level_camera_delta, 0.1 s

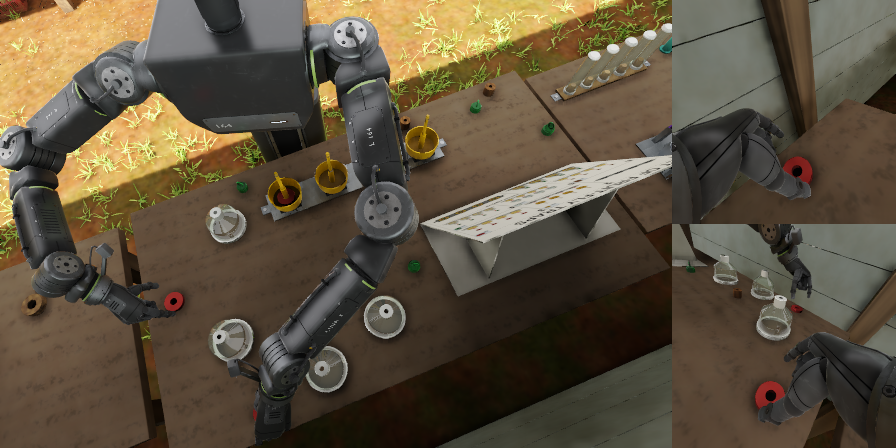R -457 783 147, 33 91 26, 62 0 -78, 47, tips 13 -1 104, 13 79 106, 5 37 62, -9 33 56, -19 33 49. L -216 783 -85, -42 91 -3, -7 0 100, 47, tips 13 1 105, 12 -79 105, 5 -36 62, -8 -34 55, -18 -33 50. Base. Camera 841, -8 92 38, 100 8 0

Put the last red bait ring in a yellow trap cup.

R500518502500500500493t500505500i500496500m500500500r500501499l501499501 L499518500500501500495t499497500i500504500m500500500r500500500l500500500 B500500500
